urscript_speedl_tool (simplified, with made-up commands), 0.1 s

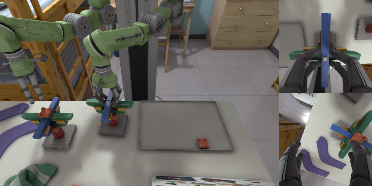R -444 462 528, 0 100 0, 44 0 -90, 126, tips 18 -74 147, 18 74 147, -18 74 147, -18 -74 147. L -142 511 497, -1 100 -4, -99 -1 11, 12, tips 18 13 145, 18 -15 146, -18 -15 144, -18 14 144. Base. Camera 688, -2 69 73, 100 3 0

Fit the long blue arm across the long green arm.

right: speedl(in_tool([-0.002, 0.006, 0.003, 0.00, 0.00, 0.00]), a=5)
right: rq_move(0)
right: set_thumb([0.000, 0.000, 0.000])
right: set_index([0.000, 0.000, 0.000])
right: set_middle([0.000, 0.000, 0.000])
right: set_ring([0.000, 0.000, 0.000])
left: speedl(in_tool([0.016, 0.001, -0.059, 0.00, 0.00, 0.00]), a=5)
left: rq_move(255)
left: set_thumb([0.000, 0.000, 0.000])
left: set_index([0.000, 0.000, 0.000])
left: set_middle([0.000, 0.000, 0.000])
left: set_ring([0.000, 0.000, 0.000])
set_base([0.000, 0.000, 0.00])
